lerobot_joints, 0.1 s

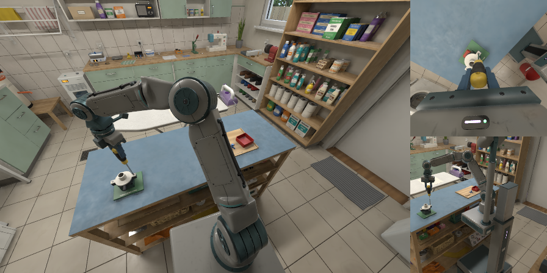R joints -8 35 51 85 -26 73 -75, 462 361 252, -2 2 -100, -69 -73 0, 31. Torso joints 552. Base. Head -18 44. Camera 1 125 707, 68 -22 -70, -30 -95 0
{"j1.pos": -7.7, "j2.pos": 34.6, "j3.pos": 51.4, "j4.pos": 85.2, "j5.pos": -26.1, "j6.pos": 73.0, "j7.pos": -75.1, "grip.pos": 28, "t1.pos": 552.0, "forward.pos": 0.0, "left.pos": 0.0, "turn_left.pos": 0.0, "pan.pos": -17.6, "tilt.pos": 44.1}

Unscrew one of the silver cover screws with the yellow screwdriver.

{"j1.pos": -4.6, "j2.pos": 37.6, "j3.pos": 57.6, "j4.pos": 85.0, "j5.pos": -30.5, "j6.pos": 74.7, "j7.pos": -101.1, "grip.pos": 19, "t1.pos": 551.7, "forward.pos": 0.1, "left.pos": 0.0, "turn_left.pos": 0.0, "pan.pos": -17.6, "tilt.pos": 44.1}
